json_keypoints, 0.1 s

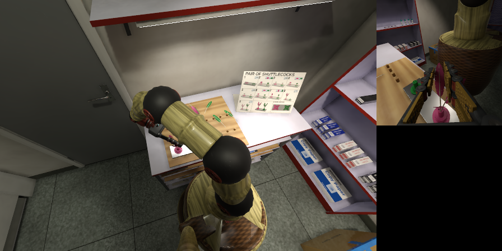R 369 89 179, -70 -64 -31, -68 74 -1, 22. Camera 42 171 897, 49 -19 -85, -35 -94 0
{"arm": {"points": [453.1, 166.7, 215.5, 383.2, 73.9, 178.8, 354.9, 104.8, 178.5]}}

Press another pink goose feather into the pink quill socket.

{"arm": {"points": [452.3, 166.1, 210.3, 380.7, 75.3, 173.4, 355.8, 102.4, 173.2]}}
